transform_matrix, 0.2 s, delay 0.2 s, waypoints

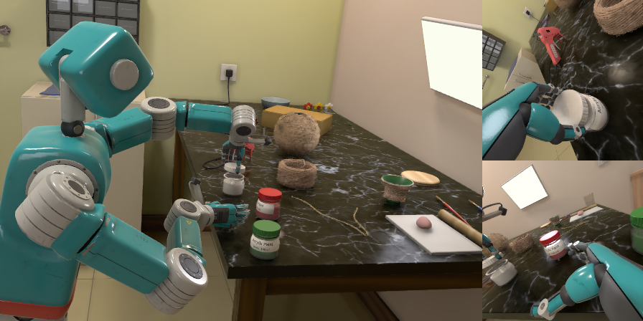R 385 187 46, 25 95 -21, 97 -26 -1, 63, tips 10 -13 78, 14 76 78, 2 76 79, -8 76 77, -18 74 64. L 441 383 74, 0 0 -100, 0 -100 0, 48, tips 10 -4 82, 14 -62 83, 2 -62 82, -9 -57 80, -18 -57 72. Camera 164 -834 476, 22 93 -29, 97 -20 9
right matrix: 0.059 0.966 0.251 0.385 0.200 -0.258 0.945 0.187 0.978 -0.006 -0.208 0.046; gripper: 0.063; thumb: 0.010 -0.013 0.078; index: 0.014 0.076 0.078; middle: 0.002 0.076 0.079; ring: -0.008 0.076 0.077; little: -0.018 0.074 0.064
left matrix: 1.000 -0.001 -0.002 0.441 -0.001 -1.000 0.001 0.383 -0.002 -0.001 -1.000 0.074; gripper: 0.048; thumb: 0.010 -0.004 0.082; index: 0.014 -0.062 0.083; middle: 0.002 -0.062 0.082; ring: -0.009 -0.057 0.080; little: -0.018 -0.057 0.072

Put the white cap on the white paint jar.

right matrix: 0.057 0.968 0.246 0.385 0.200 -0.252 0.947 0.187 0.978 -0.005 -0.208 0.046; index: 0.014 0.076 0.079; middle: 0.003 0.076 0.079; ring: -0.008 0.077 0.077; little: -0.018 0.073 0.064
left matrix: 1.000 -0.014 0.002 0.442 -0.014 -1.000 -0.001 0.383 0.002 0.001 -1.000 0.065; gripper: 0.033; thumb: 0.011 -0.032 0.076; index: 0.013 -0.047 0.083; middle: 0.003 -0.052 0.082; ring: -0.008 -0.052 0.080
